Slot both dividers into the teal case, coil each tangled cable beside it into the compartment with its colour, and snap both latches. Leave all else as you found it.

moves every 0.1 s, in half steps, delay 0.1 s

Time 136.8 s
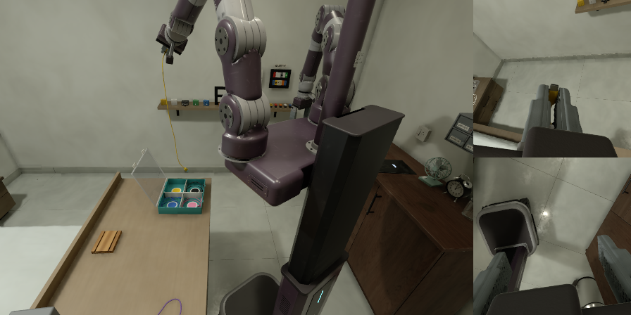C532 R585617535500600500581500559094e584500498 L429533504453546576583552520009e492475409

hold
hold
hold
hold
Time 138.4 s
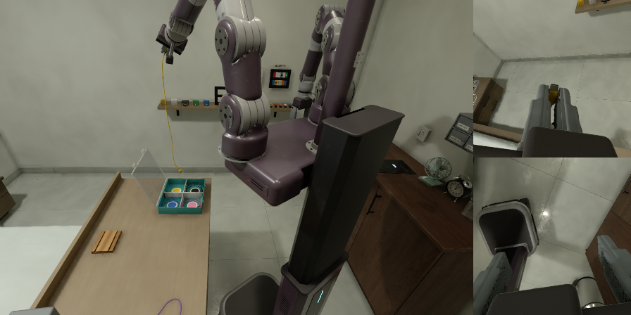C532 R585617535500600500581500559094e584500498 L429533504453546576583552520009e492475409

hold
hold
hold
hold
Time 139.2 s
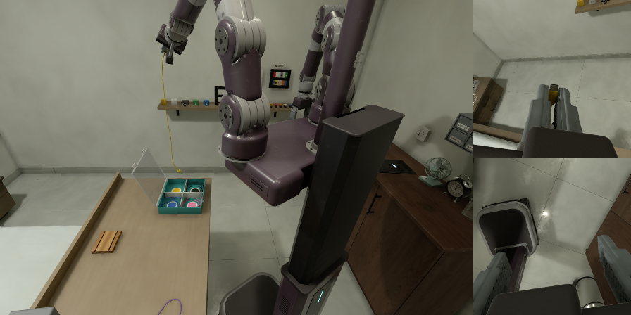C532 R585617535500600500581500559094e584500498 L429533504453546576583552520009e492475409

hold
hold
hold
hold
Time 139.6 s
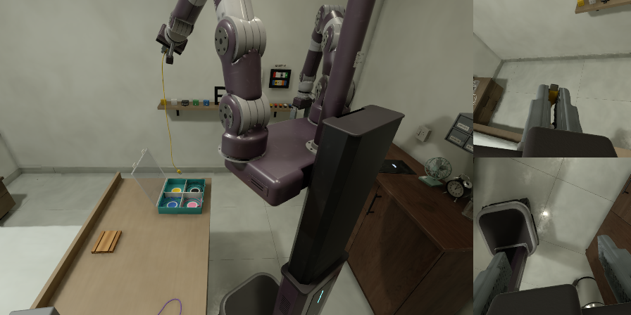C532 R585617535500600500581500559094e584500498 L429533504453546576583552520009e492475409

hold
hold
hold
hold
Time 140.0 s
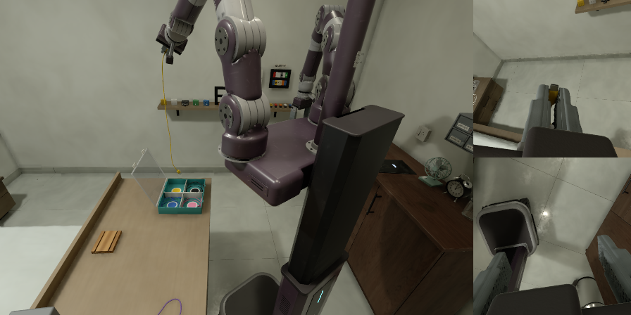C532 R585617535500600500581500559094e584500498 L429533504453546576583552520009e492475409

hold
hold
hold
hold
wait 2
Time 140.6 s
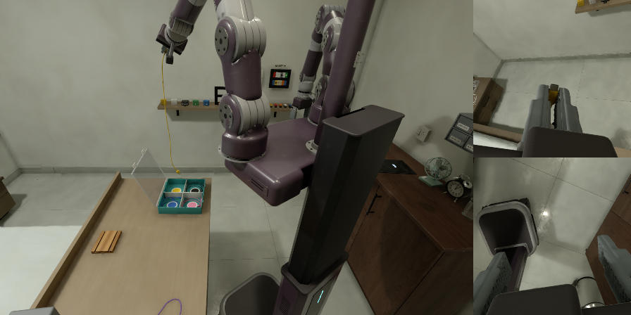C532 R585617535500600500581500559094e584500498 L429533504453546576583552520009e492475409

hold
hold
L493498488
L489498481
L491500484
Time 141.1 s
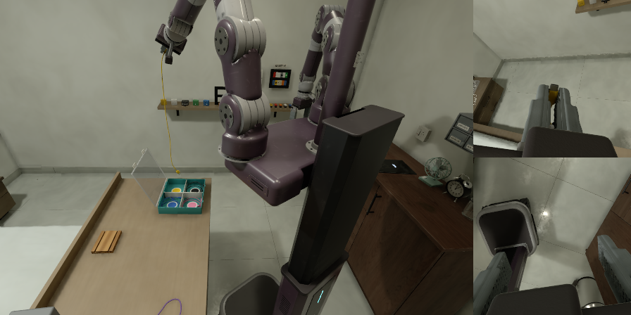C532 R585617535500600500581500559094e584500498 L429533503453546576583552520009e492475409

L497498490
hold
hold
hold
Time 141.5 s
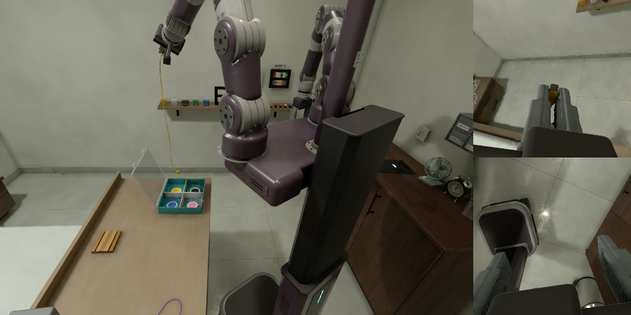C532 R585617535500600500581500559094e584500498 L428533501453546576583552520009e492475408

hold
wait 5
L506538503494500497500
L515574514488502491500
L535568535489508493500
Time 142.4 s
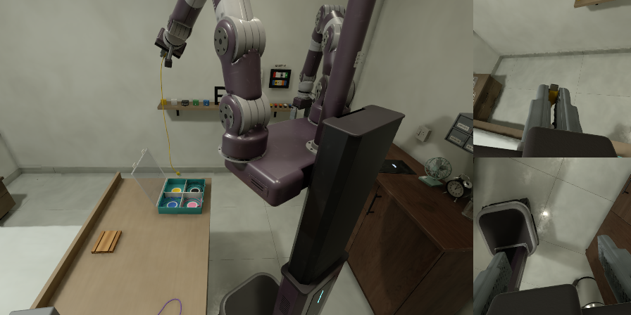C532 R585617534500600500581500559094e584500498 L429539502454549574584551518009e491475410

L555550547491514496500
L573540529491518496500
L582538498490518494500
L579534461488514495500
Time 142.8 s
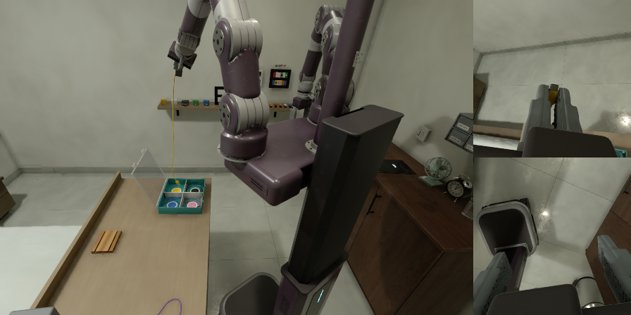C532 R584617535500600500580500559094e584500498 L441551510464557574587549505009e490478417

L571532435486512496500
L565530425486510496500
L561530423485510497500
L561530423486510499500
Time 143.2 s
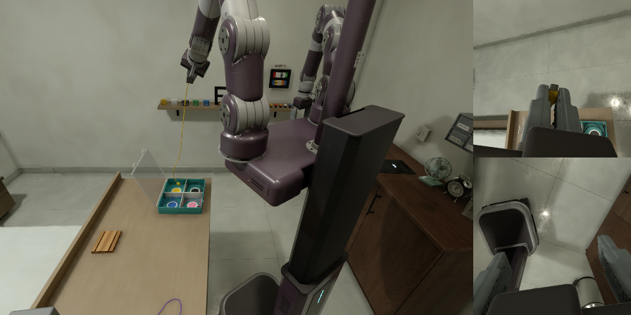C532 R585617534500600500581500559094e584500498 L456558498472565571588546493009e495475411

L560530421486510499500
L560530421486510499500
L558536420486512499500
L546550429480518502500
